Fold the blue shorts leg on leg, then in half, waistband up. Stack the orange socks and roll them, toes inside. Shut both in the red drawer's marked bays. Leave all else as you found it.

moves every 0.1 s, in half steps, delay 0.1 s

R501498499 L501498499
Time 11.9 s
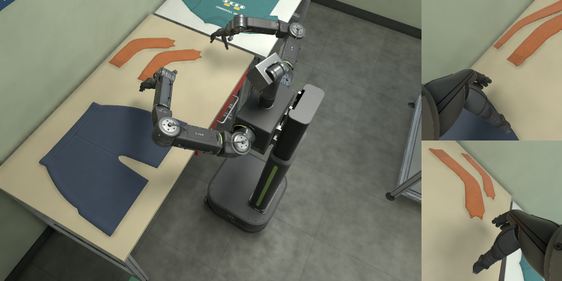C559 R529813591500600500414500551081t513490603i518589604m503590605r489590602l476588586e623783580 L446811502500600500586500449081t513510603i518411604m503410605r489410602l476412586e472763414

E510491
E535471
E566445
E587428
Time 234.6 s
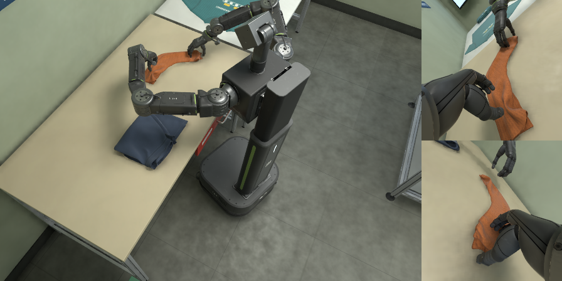C559 R498833590495600492402493480062t512502605i517576606m504577605r489577602l477577591e592763607 L440818551500600500466500406039t513487604i517435605m504435605r489434602l477432592e445774457

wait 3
R501500499
R501502499
hold
R501504499
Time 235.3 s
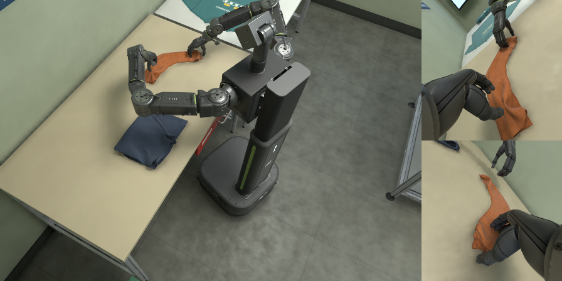C559 R498833590495600492402493480062t512502605i517576606m504577605r489577602l477577591e591763607 L440818550500600500465500406039t513487604i517435605m504435605r489434602l477432592e445774457

R501504499
hold
hold
Rm499500500
Rt501500499
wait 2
Rm500501500
R501504499t500507501i500496500m500495501r500496500l500495501
R499504499
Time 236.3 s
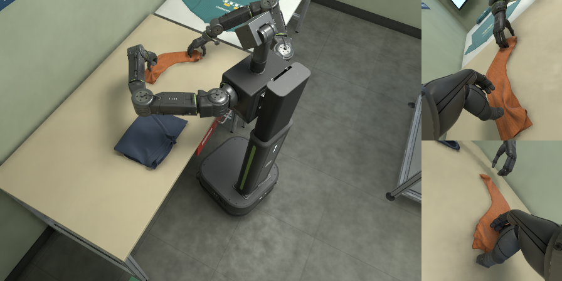C559 R498833590495600492402493480062t512501604i517576606m503577605r489577602l477577591e591763607 L440818550500600500465500406039t513487604i517435605m504435605r489434602l477432592e445774457

R496502496i500496500m500495500r500496500l499495500
R494504497i500496500m500495500r500495500l499499499
R494504497t500505500i500496500m500495500r500495500
R494502497i500496500m500495500r500495500l500497499
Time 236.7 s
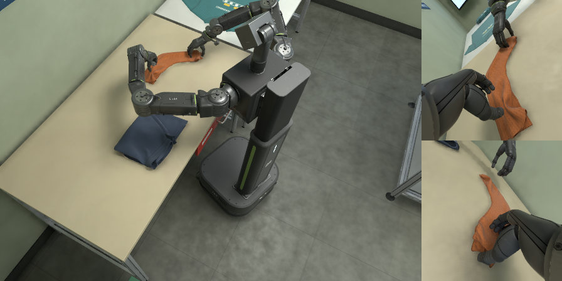C559 R497833590495600492402493480054t512505605i517572605m503572605r489572602l477570592e590763607 L440818550500600500465500406039t513487604i517435605m504435605r489434602l477432592e445774457

R494502497i500495500m500495500r500495500l500495500
R494504497t500505500i500495500m500495500r500495500l500495500
R494504497t500505500i501495500m500495500r500495500l500494500
R496502496i500495500m500495500r500494500l500495500
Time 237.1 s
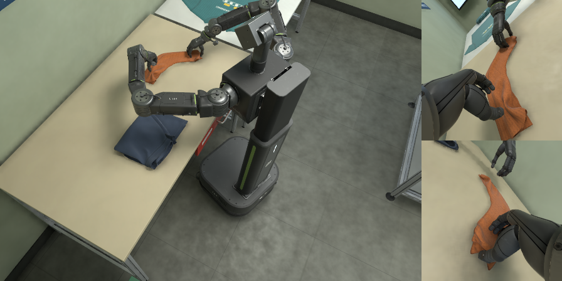C559 R496833590495600492402493480045t512509604i517566605m503566605r489566602l477566592e589763607 L440818550500600500465500406039t513487604i517435605m504435605r489434602l477432592e445774457

R494504497t500505500i500495500m500495500r500494500l500495500
R494504497t500505500i500494500m500495500r500494500l500495500
R494504497t500505500i500494500m500496500r500494500l500495500
R496504496t500505500i500494500m500496501r500494500l500495500
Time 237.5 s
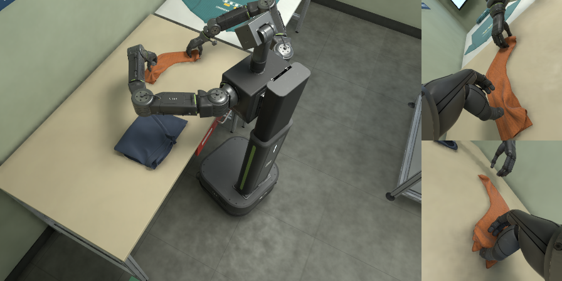C559 R494833589494600492402493480034t512514605i517560606m503560605r489559603l477559592e588764607 L440818550500600500465500406039t513487604i517435605m504435605r489434602l477432592e445774457

R496504496t500505500i500494500m500496501r500494500l500495500
R497504497t500505500i500494500m500496501r500494500l500495500
R497504497t500505500i500493500m500495500r500494499l500495500
R496504499t500506500i500493499m500495500r500493499l500495500
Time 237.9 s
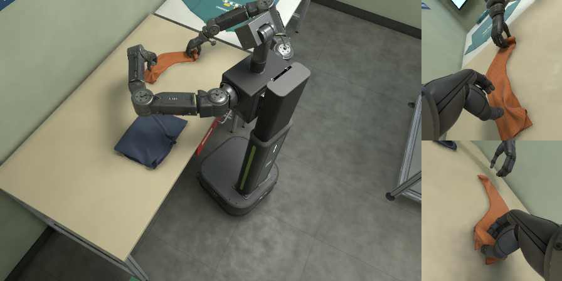C559 R493833589494600492402493480022t512519605i517554606m503555605r489552603l477553592e587764607 L440818550500600500465500406039t513487604i517435605m504435605r489434602l477432592e445774457

R494504497t500506500i500493499m500495500r500494500l500495500
R494504497t500506500i500493500m500496501r500495500l500495500
R497504497t500506500m500496501r500495500l500495500
Rt500506500i500494499m500496501r500494500l500495500 L503498500
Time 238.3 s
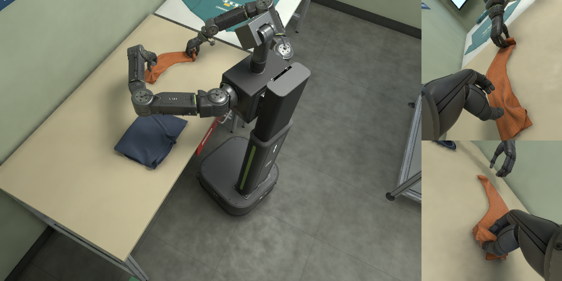C559 R492833589494600492402493480009t512526605i518547606m504548605r489545602l476547592e585764606 L440818550500600500465500406039t513487604i517435605m504435605r489434602l477432592e445774457

Rt500507499i500493498m500495500r500494500l500495500
Rt500509499m500495500l501496500
R504504499t500504499m500497500
Rt501518495i499492497m500497499
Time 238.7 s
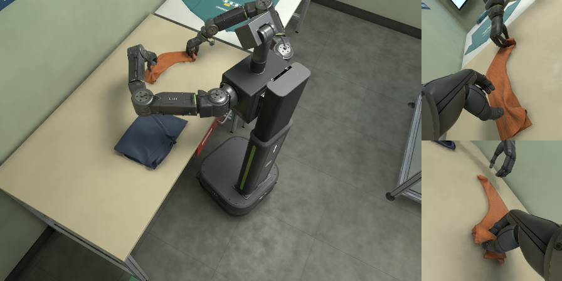C559 R491833589494600492402493480004t512527606i518543606m503544605r489539603l476541592e585764606 L440818550500600500465500406039t513487604i517435605m504435605r489434602l477432592e445774457

Rt503531486i498485493m500493496
Rt505540479i497480490m501491495
R503504500
hold
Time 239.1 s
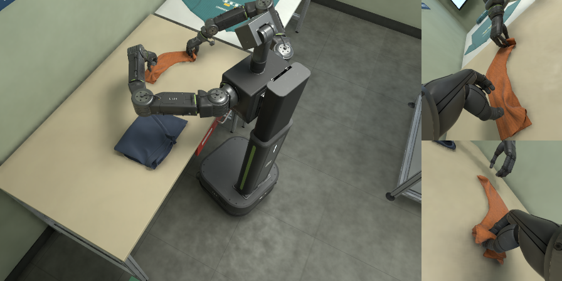C559 R491833589494600492402493480002t513529605i518542606m504543605r489539603l477540592e585764606 L440818550500600500465500406039t513487604i517435605m504435605r489434602l477432592e445774457

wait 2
R503500497500500497500
R500498497503500494500
R497492497505500489500
R496486496510498484500
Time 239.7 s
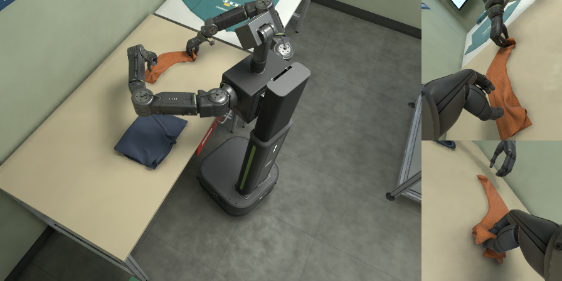C559 R491833589496600493402494480002t513529605i518542606m505543605r489539603l477540592e584763606 L440818550500600500465500406039t513487604i517435605m504435605r489434602l477432592e445774457

R493480496512498479500
R489476495514498474500
R486476495514500471500
R483478495512500470500
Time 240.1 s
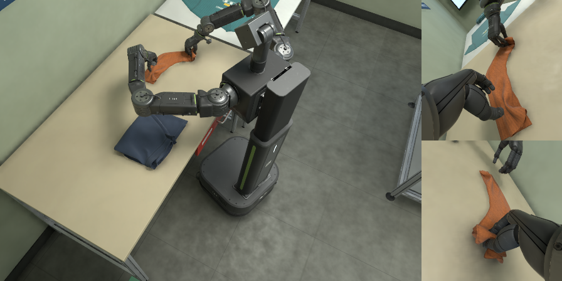C559 R490830589508600499402507479001t513529605i518542605m506543605r489539603l477540592e578759604 L440818550500600500465500406039t513487604i517435605m504435605r489434602l477432592e445774457

R480480495509500470500
R476482493509500470500
R473486493507500470500
R472492492507500470500
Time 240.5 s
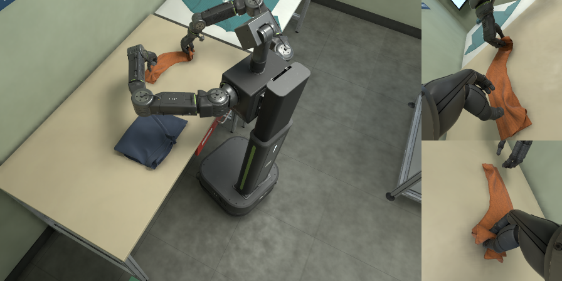C559 R487827588526597505405526481001t513529605i518542605m506543605r489539603l477540592e568755600 L440818550500600500465500406039t513487604i517435605m504435605r489434602l477432592e445774457

R470498491507500470500
R467504491508500469500e414512445
R467508491508500469500
R467512491508498472500
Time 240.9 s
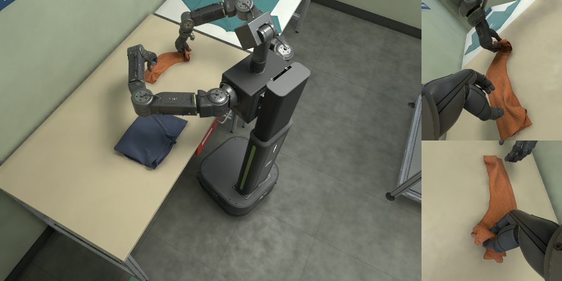C559 R482826587543590508412544482001t513529605i518542605m506543605r489539603l477540592e555756592 L440818550500600500465500406039t513487604i517435605m504435605r489434602l477432592e445774457

R472516492507498476500
R477520492505500480500
R486518495504500487500
R493514496503500491500
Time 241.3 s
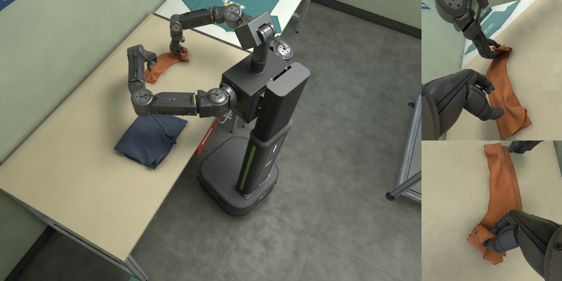C559 R477829586557581511421558483001t513529605i518542605m506543605r489539603l477540592e542762582 L440818550500600500465500406039t513487604i517435605m504435605r489434602l477432592e445774457

R497508497
hold
hold
hold
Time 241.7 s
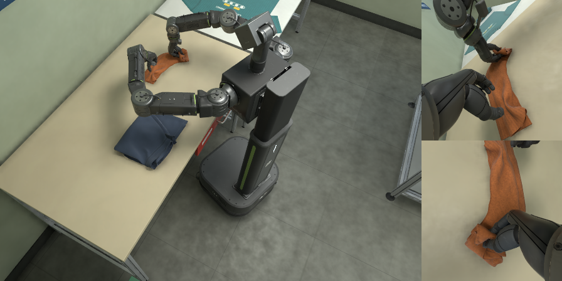C559 R475831585561579512423562484001t513529605i518542605m506543605r489539603l477540592e538765579 L440818550500600500465500406039t513487604i517435605m504435605r489434602l477432592e445774457

hold
hold
R504498501
hold
R504498501
R504498501
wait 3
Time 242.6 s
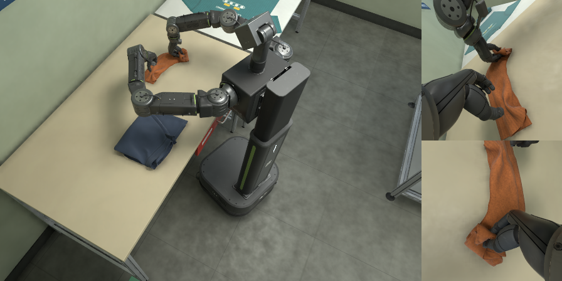C559 R475831586560579512423562484001t513529605i518542605m506543605r489539603l477540592e539765579 L440818550500600500465500406039t513487604i517435605m504435605r489434602l477432592e445774457

R511500503
R520500502
R526498505
R527498504
R527498504
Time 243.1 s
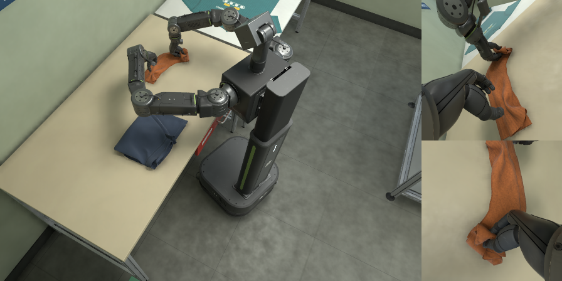C559 R478831586560579512423562484001t513529605i518542605m506543605r489539603l477540592e541763581 L440818550500600500465500406039t513487604i517435605m504435605r489434602l477432592e445774457

R526500502
R518498501
hold
hold
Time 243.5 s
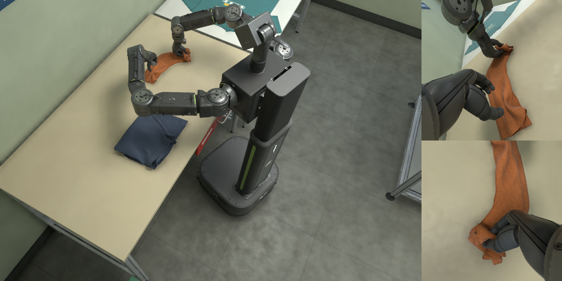C559 R481831587560579512423562484001t513529605i518542605m506543605r489539603l477540592e544761585 L440818550500600500465500406039t513487604i517435605m504435605r489434602l477432592e445774457

hold
R504498501499500507500t504537480i497481490
R504498501499500513500t502526489i498491496m498498498r500507501l498506501
R504496501497500517500t500502497i500509500m499513500r498519502l497517502
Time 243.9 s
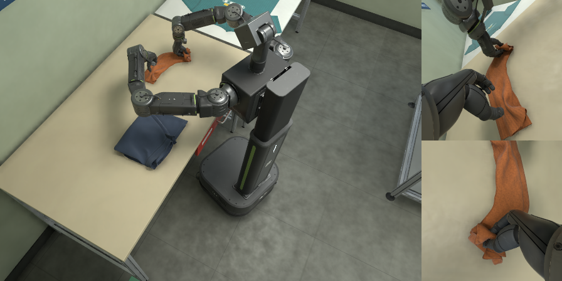C559 R481831587560579512422561484001t513529605i518542605m506543605r489539603l477540592e545761585 L440818550500600500465500406039t513487604i517435605m504435605r489434602l477432592e445774457

R503496500496500518500t500484499i500523500m498523501r499525500l499527500
R503496500495500520500t500479499i501522499m499520500r500521499l501521499
R504496499495500520500t500480501i500519499m499514500r502512498
R504496499496500518500t500492500i500509499m500508499r502506499l502506499
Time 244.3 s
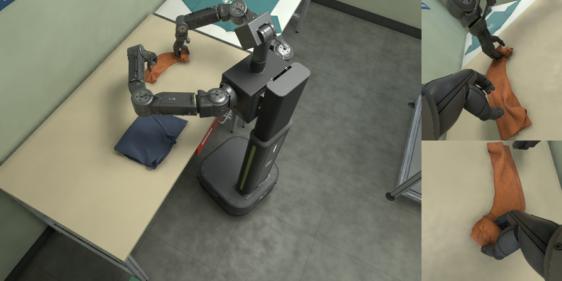C559 R481830587549586510415551483035t513515604i518562605m503563605r488564603l476565592e550760589 L440818550500600500465500406039t513487604i517435605m504435605r489434602l477432592e445774457

R504498499495500517500i500506500m500505500
R503498500495500517500t500501500
R503498500496500518500m500502500
R503498500496500518500
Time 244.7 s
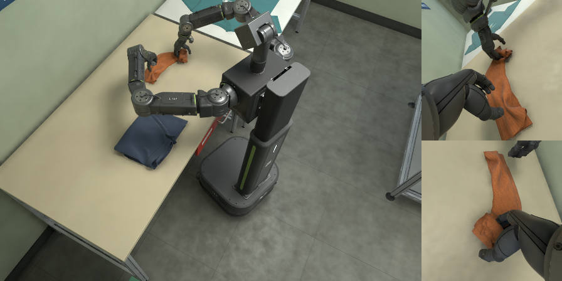C559 R481830587540591508411541481045t513511604i518569605m503569605r490568602l477570592e555759593 L440818550500600500465500406039t513487604i517435605m504435605r489434602l477432592e445774457

R504496499496500518500
R504496501496500518500m500498500
R504496499495500520500i500498500
R503498500495500520500
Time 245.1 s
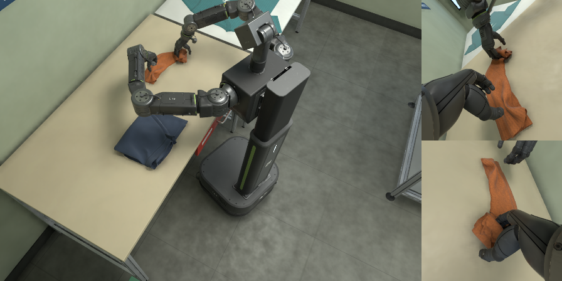C559 R481830587529595506407530481046t513511604i518570605m503569605r490568602l477570592e560759596 L440818550500600500465500406039t513487604i517435605m504435605r489434602l477432592e445774457

R503498500496500518500
hold
hold
hold
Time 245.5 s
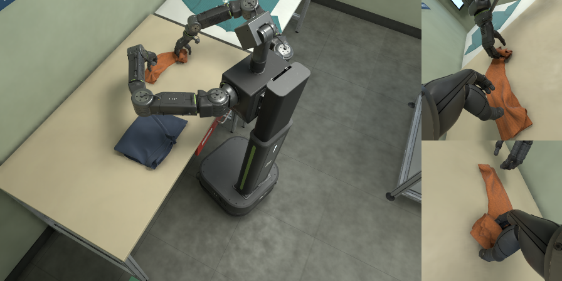C559 R481830587520598505404521480044t513511604i518568605m503568605r490568602l477570592e564759599 L440818550500600500465500406039t513487604i517435605m504435605r489434602l477432592e445774457

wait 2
R501498499499500501500
R499498499499500504500
R491498497499502507500
R486496497499502510500
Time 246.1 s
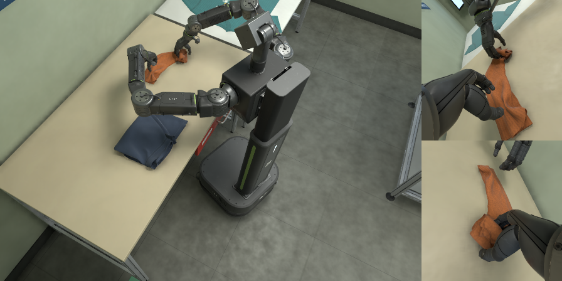C559 R480830587519598504404519480044t513511604i518568605m503568605r490568602l477570592e565760599 L440818550500600500465500406039t513487604i517435605m504435605r489434602l477432592e445774457

R482496496497500514500
R480496498496500518500
R482494496495500523500
R484494496495502526500e514510508
